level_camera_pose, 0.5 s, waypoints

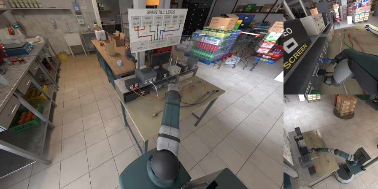R 305 697 924, -40 63 66, 91 21 36, 22, tips 14 21 124, 16 72 126, 6 44 74. Base. Head -28 42. Camera 766, 0 67 74, 100 0 0
R576674481460563566591521536022t500500500i500500500m500500500 B500500500 E500500

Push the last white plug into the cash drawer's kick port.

R580671476461564566592520535021t501502500i500498499
